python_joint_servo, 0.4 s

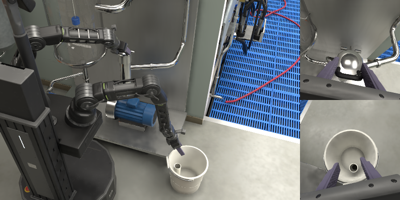R joints 60 59 -7 94 8 -16 -11, 307 -647 386, 20 -37 -91, -88 -48 0, 58. L joints -91 46 -41 88 -21 48 66, 473 -220 910, 66 -2 -75, -3 -100 0, 63. Torso joints 366. Camera -880 -840 1947, 68 23 -69, 32 -95 1
right.servo_j([1.054, 1.025, -0.117, 1.642, 0.131, -0.280, -0.186])
right.gripper.move(0.058)
left.servo_j([-1.583, 0.811, -0.721, 1.539, -0.367, 0.831, 1.150])
left.gripper.move(0.063)
torso.move(0.366)

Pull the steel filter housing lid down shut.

right.servo_j([1.053, 1.024, -0.116, 1.645, 0.131, -0.282, -0.185])
left.servo_j([-1.583, 0.798, -0.713, 1.549, -0.357, 0.849, 1.144])
left.gripper.move(0.054)
